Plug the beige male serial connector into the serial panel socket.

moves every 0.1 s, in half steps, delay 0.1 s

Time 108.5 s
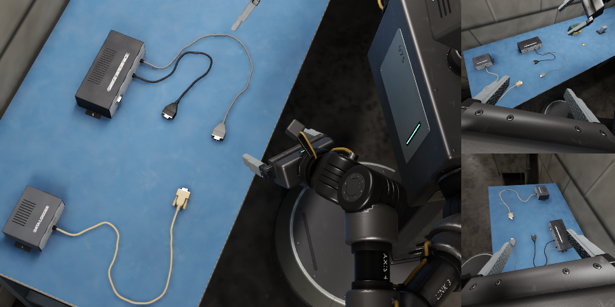C568 R502845469447569450416469546110e564765551 L533828388457571556585511552110e564781288

hold
B501500495
B503500483
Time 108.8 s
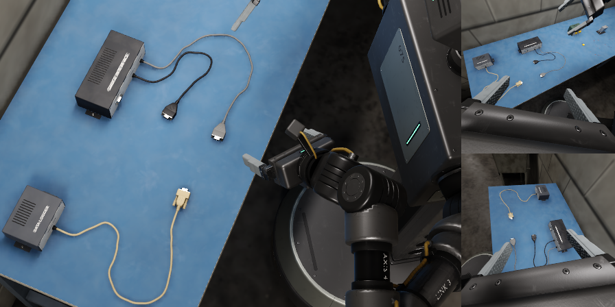C568 R502845469447569450417469546110e564765551 L533828388457571556585511552110e564781288

B505500467
R499502504e503474481 B508500452
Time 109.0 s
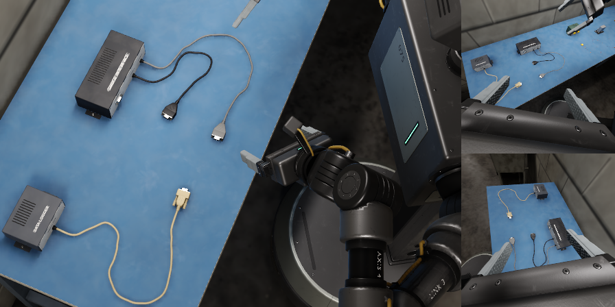C568 R503845474445569452419469550110e569765554 L531827391459570558587511548110e557781291

R499502506e503462471 L497500507 B510499440
Re501464473 B511499433
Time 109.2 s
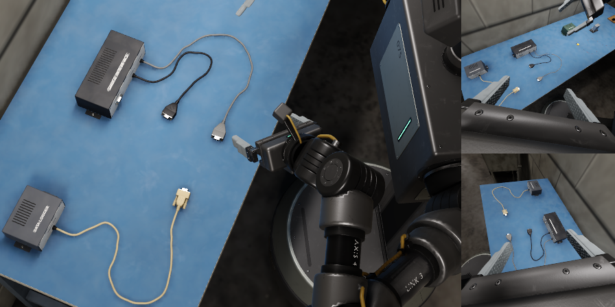C568 R507845485441569458424469557110e579760555 L526827401465571561591511540110e543781297

Re500474480 B511499430
R502498502 B512499432
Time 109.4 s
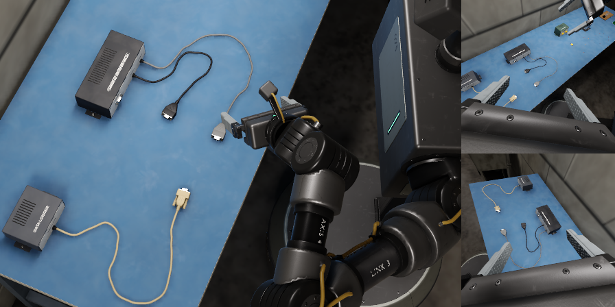C568 R510845495438569462428469563110e585759556 L523828409470571564594511533110e536781302

B511499439
B509500448
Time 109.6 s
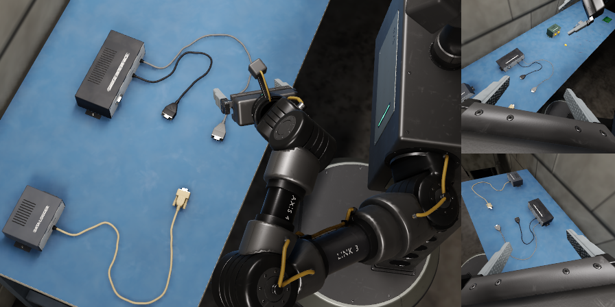C568 R516845506434569469435469569110e597757558 L520828419476571567597511523110e522781312

R500500498e499508508 B506500462
Re503520518 B504500476
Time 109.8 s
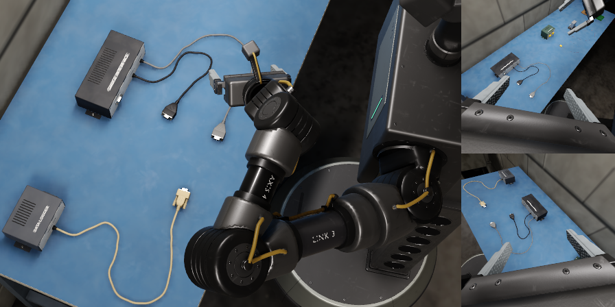C568 R521845514432569473440469574110e607757560 L518828427481571568598511516110e511781320

R501498494e504526522 L503500495
R499500494e508544531 L501500494
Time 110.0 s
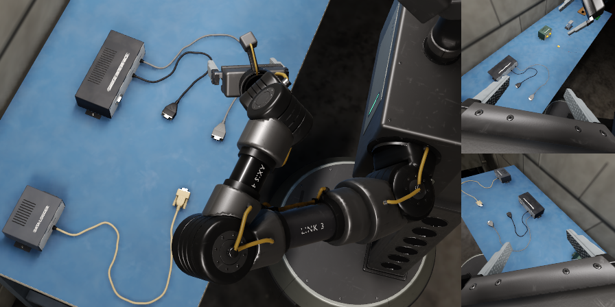C568 R523845517431568475442469576110e612759562 L518828430483571569599511513110e506780325

hold
hold
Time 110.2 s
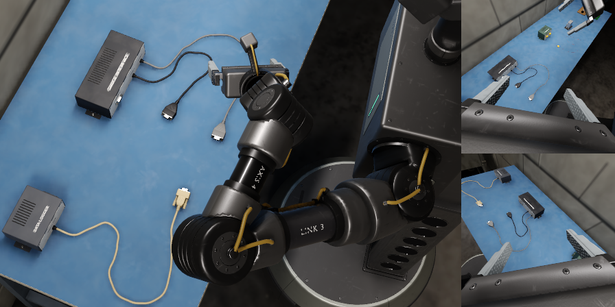C568 R523845516431568475442469576110e613765566 L518828429483571569599511513110e506781325

hold
hold
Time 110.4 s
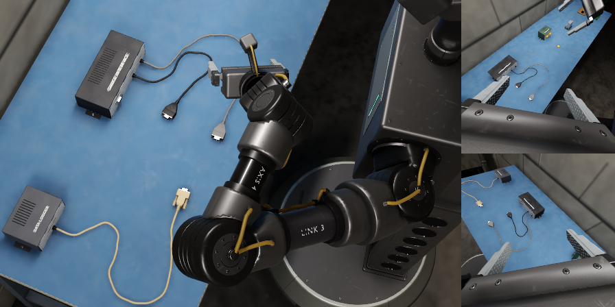C568 R523845516431569475442469576110e613765566 L518828429483571569599511513110e506781325

hold
L497510494500502500500e502504489
L492524489500504500494e506508477
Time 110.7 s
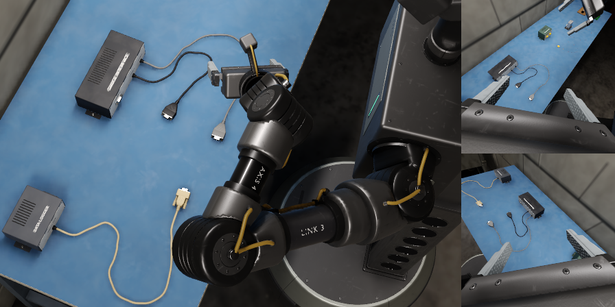C568 R523845516431569475442469576110e613765566 L518828429483571569599511513110e506781325

L484548480500506498500e505526462
L477566472500508498489e500556455
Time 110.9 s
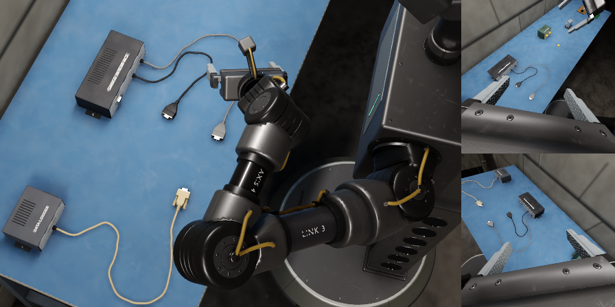C568 R523845516431569475442469576110e613765566 L517831428484571569599511511110e507783321

L471582464499510496500e496584446
L469590461501512496494e502600445
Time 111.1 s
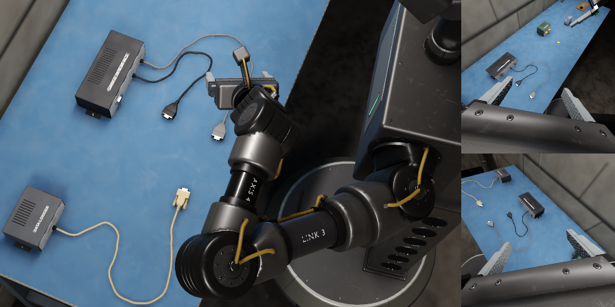C568 R523845516431568475442469576110e613765566 L515838425487571569599510508099e507791316

L469594461501514496500e510600443
L469594461500514498495e516590450
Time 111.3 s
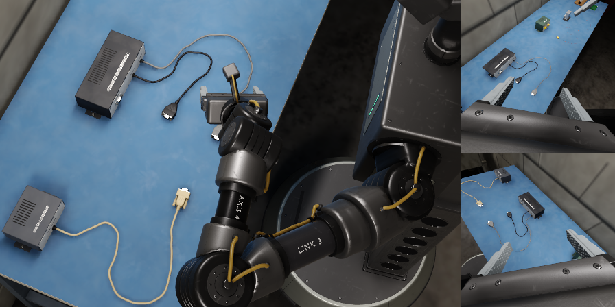C568 R523845516431569475442469576110e613765566 L512846422491571570600509505093e507797313

L469592461500512498500e521580456
L471592461499512496494e523568457
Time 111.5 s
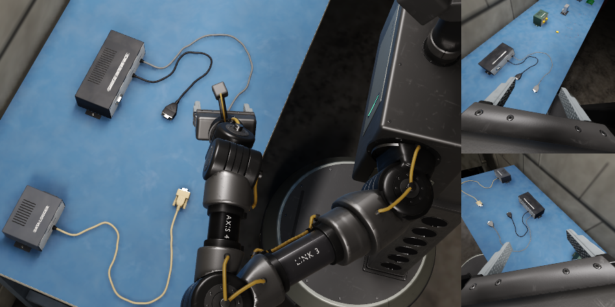C568 R522845516432569475442469576110e613765566 L508858416496571570600507499088e510810305

L469594461499512496500
L469594461500512498495
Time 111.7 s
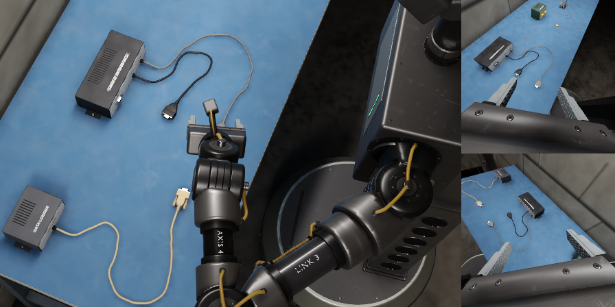C568 R523845516431568475442469576110e613765566 L506865413499571570600506495082e511814303

L469592461500512498500
L469594461499514496494
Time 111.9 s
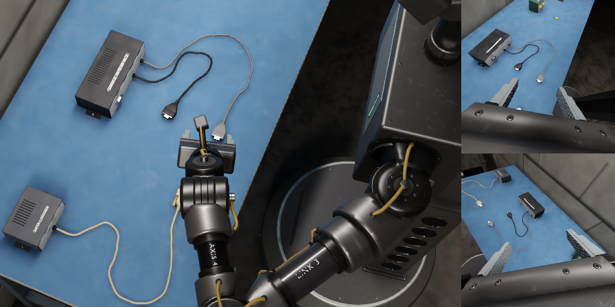C568 R523845516431569475442469576110e613765566 L502875410503571570599505491077e513820300

L469594461499514496500
L469592463500512498495
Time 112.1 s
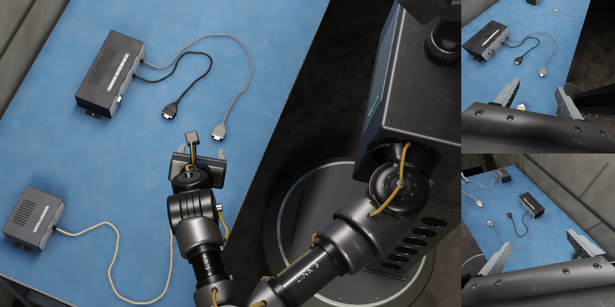C568 R523845516431569475442469576110e613765566 L498887404509571570599503484071e515827299

L469592461500512498500e499528506
L471590461500512498496
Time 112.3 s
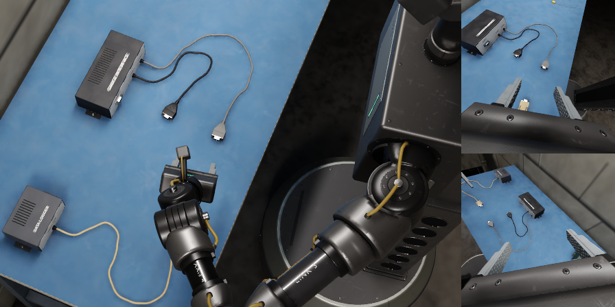C568 R523845516431569475442469576110e613765566 L496894401511571569598502481066e515829299

L471584464500512498500
L474576468500510498500
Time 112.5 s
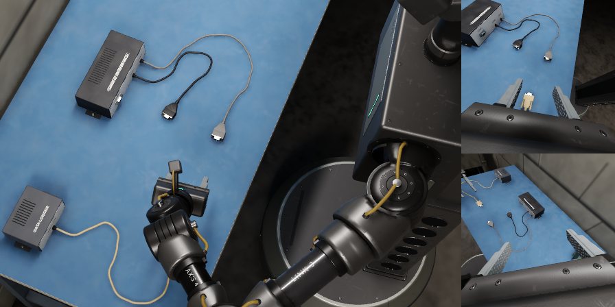C568 R523845516431569475442469576110e613765566 L493904397515571569597502477062e514832300

L482558477500506498500
L489534486500504498500
